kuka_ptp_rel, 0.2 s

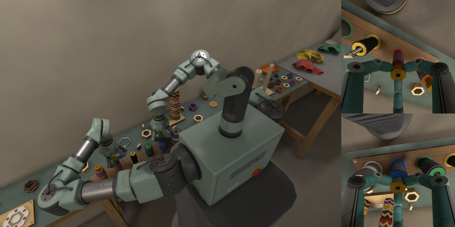R joints 104 -1 -113 102 -102 77 -155, 392 75 114, 0 -1 -100, 62 78 -1, 26, tips 0 -21 133, 18 10 133, -19 10 134. L joints 62 66 -62 122 -140 120 158, 394 338 114, 0 0 -100, -83 56 0, 27, tips 0 21 133, 19 -10 133, -20 -11 133. Torso joints 367. Base. Camera -229 330 924, 64 -33 -69, -52 -85 -7

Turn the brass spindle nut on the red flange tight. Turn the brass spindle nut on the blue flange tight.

R: PTP_REL {A1 -0.17, A2 0.14, A3 0.18, A4 0.01, A5 -0.18, A6 0.28, A7 3.30}
R: GRIP(20.5)
R: SET_thumb({thumb_x 0.0, thumb_y 3.3, thumb_z -2.2})
R: SET_index({index_x -3.2, index_y -2.0, index_z -3.7})
R: SET_middle({middle_x 4.1, middle_y -2.7, middle_z -3.9})
L: PTP_REL {A1 0.54, A2 0.05, A3 -0.62, A4 0.00, A5 0.34, A6 -0.35, A7 -3.11}
L: GRIP(11.2)
L: SET_thumb({thumb_x 0.0, thumb_y -2.0, thumb_z -0.9})
L: SET_index({index_x -2.9, index_y 1.4, index_z -1.4})
L: SET_middle({middle_x -0.2, middle_y -0.9, middle_z -1.1})
